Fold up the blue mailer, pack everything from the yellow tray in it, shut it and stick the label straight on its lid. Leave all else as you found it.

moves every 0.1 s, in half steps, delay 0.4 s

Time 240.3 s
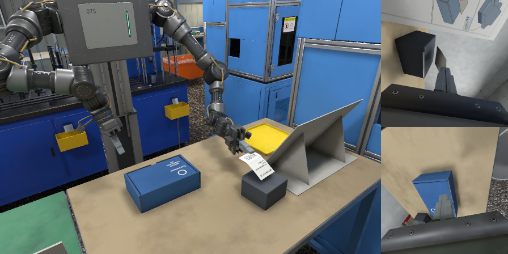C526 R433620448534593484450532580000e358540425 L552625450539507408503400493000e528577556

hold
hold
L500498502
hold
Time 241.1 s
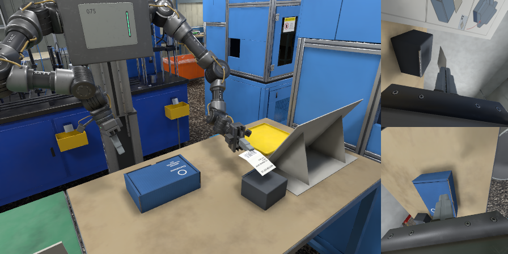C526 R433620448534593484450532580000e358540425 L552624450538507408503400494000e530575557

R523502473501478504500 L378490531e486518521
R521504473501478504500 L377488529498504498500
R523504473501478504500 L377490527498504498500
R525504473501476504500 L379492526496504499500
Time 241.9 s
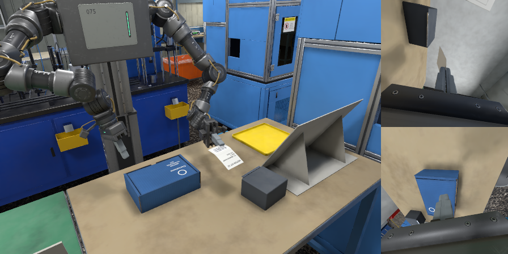C526 R439621441533594492434529569000e360538424 L523621457535505407502400495000e526580562

R523502473500476502500 L376504502498504500500e413544503
R521504473500476502500 L377506498496506499500e407542502
R523504473500476502500 L376508494e404536497
R523502473502478502500 L382510493498504498500
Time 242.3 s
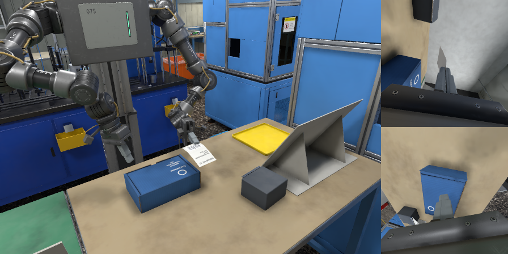C526 R444622436532595497423528558000e364536424 L499621460532503405501400497000e514588564

R523502473502478502500 L397512486498504500500
R521502473500478500500 L425520480498504500500
R526504475500478500500 L465532468
R524502475500478500500 L500538461
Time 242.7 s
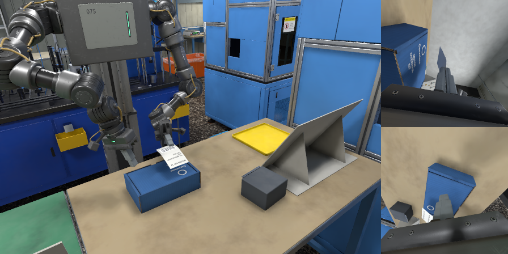C526 R448623430530595503414526544000e369534424 L474622460530501404500400499000e496596565

R517500484502486500500 L515528471
R507500493
R500500500500500500500
hold
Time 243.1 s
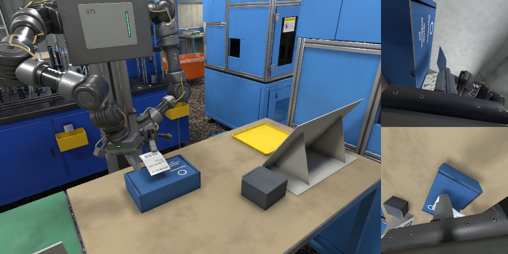C526 R453623425529595509408525531000e376532425 L462627455528500404500400500000e481599561

hold
hold
hold
R500502502
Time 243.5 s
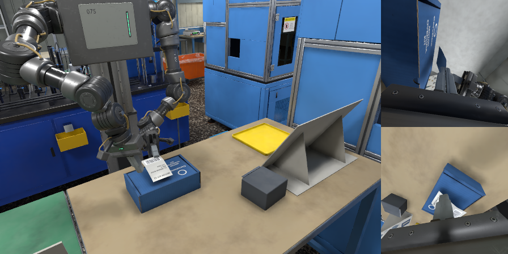C526 R454623423529595511407525527000e379532426 L463629453528500404500400500000e480599558

hold
R498500502
hold
hold
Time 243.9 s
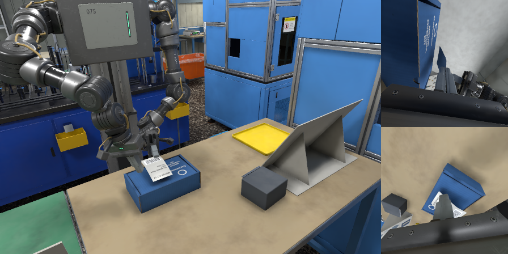C526 R454623423529595510407525527000e379531426 L463629453528500404501400500000e480599558

hold
R531518520 L500514498502500500500
R561538541 L500526498506500501500
R576554552 L502530498509500502500
R567554542 L504526501509500502500
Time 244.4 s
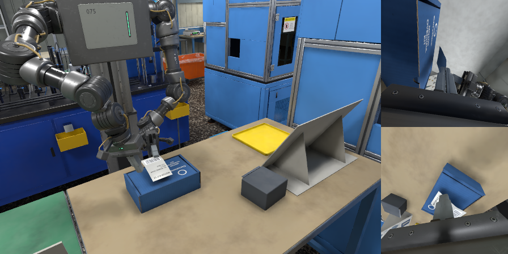C526 R454623423529595510407525527000e379532426 L463629453527500404500400500000e480599558

R542548524 L502518502506500501500
R515542511 L498512500
R498532498
R498524498
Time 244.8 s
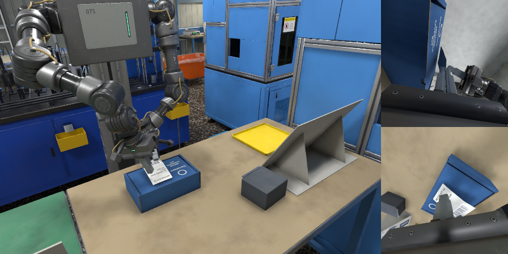C526 R463630430529595511407525527000e389537432 L463633452527504404501400496000e478599557

R500518500
R500516502 L502500502500500500510
hold
hold
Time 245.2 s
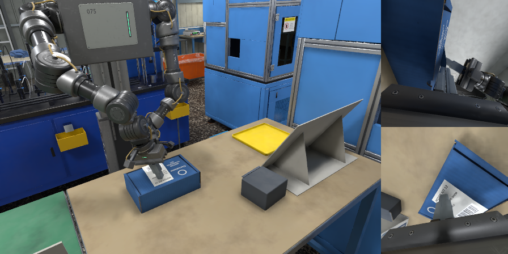C526 R468638433529595511407525527000e396542438 L463636452527506404501400494000e478599557

hold
L502500500
L498500511
L493500526
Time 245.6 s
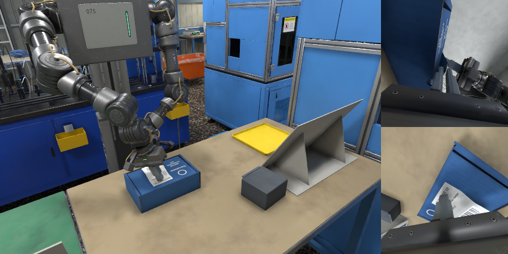C526 R468640432529595510407525527000e396543439 L463636452527506404501400494008e478599557

L488500543
R501510504 L484498554
R494494511 L482490563e513502542
R486478523e477482478 L482478563500500502530e512502551
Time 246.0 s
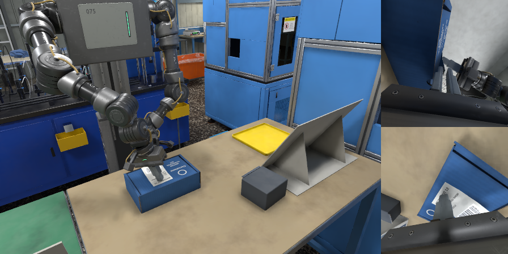C526 R468640432529595510407525527000e396543439 L463636453527506404501400494010e478599558

R477478537e466486474 L486464552e511500555
R472490544 L491454536e506498550
R476512535 L491448526498500498500e508498539
R491524514 L492448522e505498536
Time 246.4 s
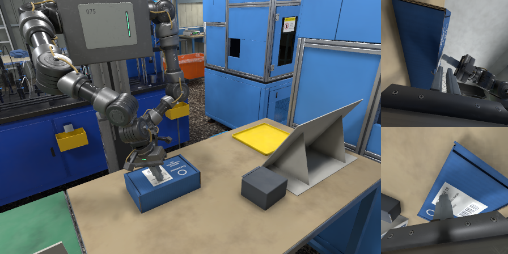C526 R468640433529595510407525527000e396543438 L460635464527507404501400493010e479600566

R500528502 L494450522e502498538
R504520499 L498452521e503496534
L497468515
R500510502
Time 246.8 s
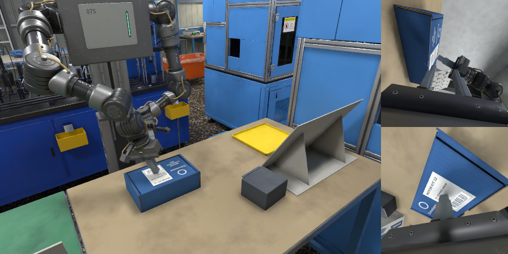C526 R464638441529595510407525527000e389542434 L457627472527507404502400493040e481600575

R494492509
R488476521
R477478537
R473490546
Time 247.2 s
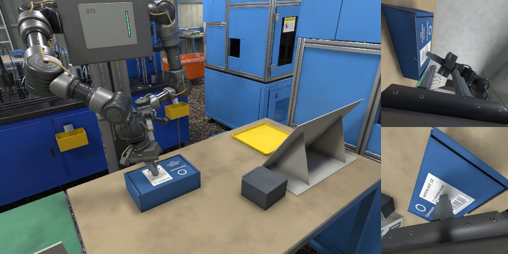C526 R463640441529595510407525527000e390544435 L456617477527507404502400493040e482600582

R477512537
R491524514
R500528500
R504520499
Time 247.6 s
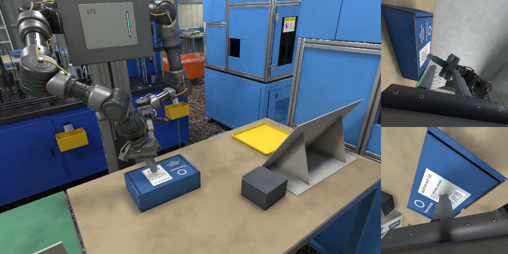C526 R461637444529595510407525527000e386543433 L457618476527507404502400494040e482600582

R502514500
R502508500
R502484500
R498456500500500502540
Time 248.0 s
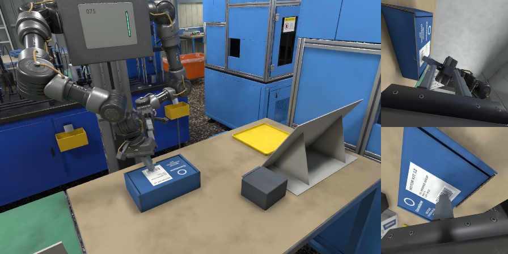C526 R458640449529595510407525527000e384546434 L456617476527506404502400494040e482600582

R487432495
R467426488
R443430479
R427436472e427450462
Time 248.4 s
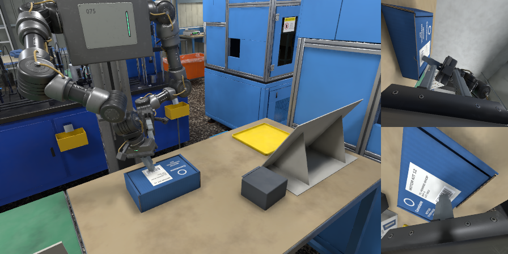C526 R458640449529595510407525527000e384545433 L456617477527506404501400494040e482600582

R420438465
R420438465
R420436469
R425440472
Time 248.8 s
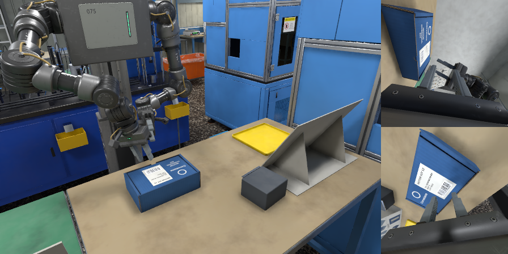C526 R453626447528595510407525527040e377537427 L456618477527506404502400494040e482600582

R451462481
R480486492
R500498498
hold
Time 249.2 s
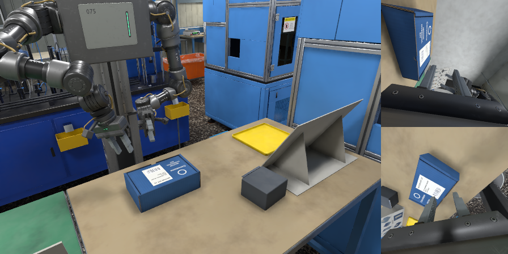C526 R436613440528595510407525527040e360527421 L456618476527507404502400494040e482600582

hold
hold
hold
R496500501 L496500501
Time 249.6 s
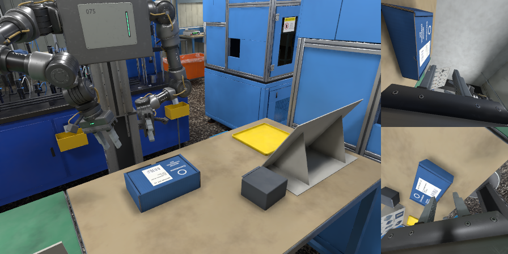C526 R430608437528595510407525527040e353524420 L456618476527506404501400494040e482600582

hold
hold
hold
hold
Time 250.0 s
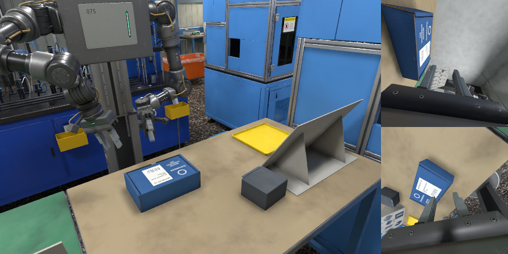C526 R430608438528595510407525527040e353524420 L456618476527506404502400494040e482600582

hold
hold
hold
hold
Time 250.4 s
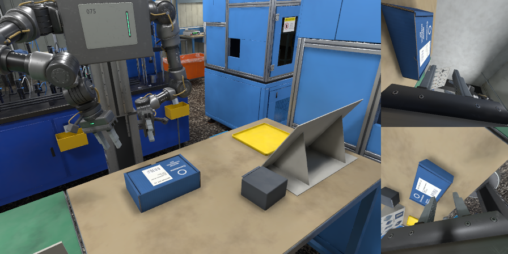C526 R430608438528595510407525527040e353524420 L456618476527507404502400494040e481600582

hold
hold
hold
hold
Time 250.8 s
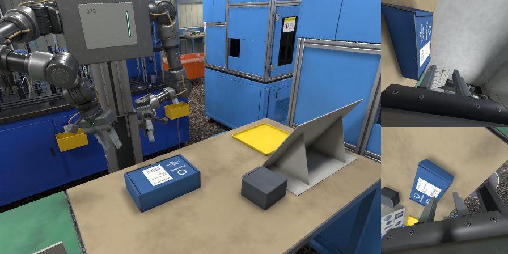C526 R430608438528595510407525527040e353524420 L456618476527507404502400494040e481600582

hold
hold
hold
hold
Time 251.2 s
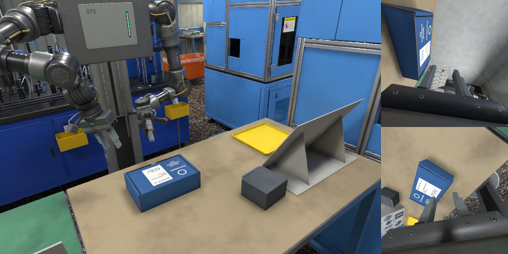C526 R430608438528595510407525527040e353524420 L456618476527507404502400494040e481600582

done
